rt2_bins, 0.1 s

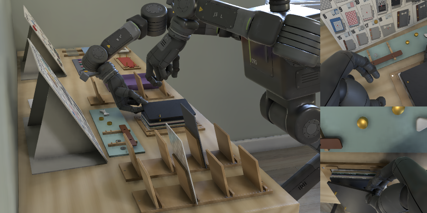R 479 -54 49, -75 65 -15, 3 -18 -98, 0, tips 15 40 124, 23 53 125, 6 52 125, -10 43 56, -22 42 51. L 459 120 186, -29 -34 -90, -95 -2 31, 34, tips 15 -22 124, 24 -71 125, 6 -71 125, -10 -40 66, -21 -40 59. Base. Camera 825 1295 531, -27 -90 -33, -96 29 0

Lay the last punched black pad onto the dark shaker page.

0 128 128 128 128 128 128 255 128 128 128 128 128 128 128 128 128 128 128 128 128 128 128 128 128 128 128 128 128 165 128 128 128 128 128 128 128 128 128 128 128 128 128 128 128 128 128 128
